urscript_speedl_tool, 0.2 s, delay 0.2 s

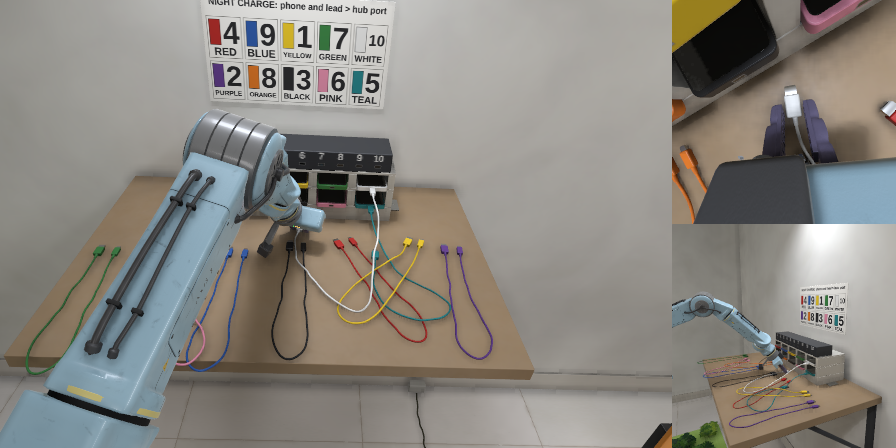R -60 594 859, 17 80 58, 96 0 -29, 20. Camera 609, 3 56 83, 100 -5 0

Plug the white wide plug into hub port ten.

speedl(in_tool([0.000, -0.001, 0.000, 0.00, 0.00, 0.00]), a=5)
rq_move(255)
